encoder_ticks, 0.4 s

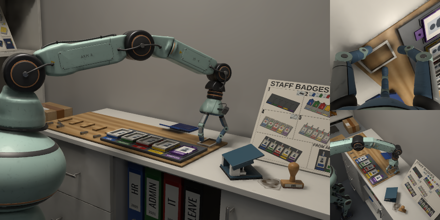R joints 28 66 42 -4 79 -148, 529 -333 37, -25 -1 -97, -49 86 12, 66, tips 0 -41 146, 35 20 146, -36 21 146. Torso joints 281. Base. Camera -708 -1054 477, 78 58 -23, 60 -80 2
2370,2794,2523,2006,2945,366,66,0,-41,146,35,20,146,-36,21,146,281,0,0,2048

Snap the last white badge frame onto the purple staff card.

2370,2794,2526,2006,2942,366,49,0,-34,146,29,17,146,-29,17,146,281,0,0,2048
